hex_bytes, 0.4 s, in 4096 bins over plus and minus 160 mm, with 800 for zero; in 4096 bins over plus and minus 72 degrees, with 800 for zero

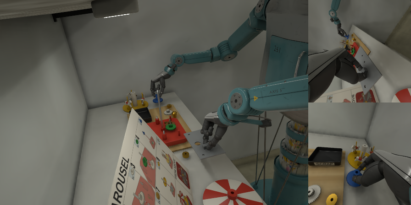R -41 473 1061, -14 88 -45, -96 0 29, 6, tips 16 33 124, 15 63 125, 6 44 64. L 118 436 548, -37 93 -8, 21 0 -98, 3, tips 16 -34 124, 16 -58 125, 6 -45 63. Base. Camera 1338, -6 44 90, 99 13 0

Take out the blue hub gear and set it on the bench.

72181291F7FD802809FFF7F67D28097FE82A8157FA80D7F4800800800800800800FFD800800800800800800800800800800800800
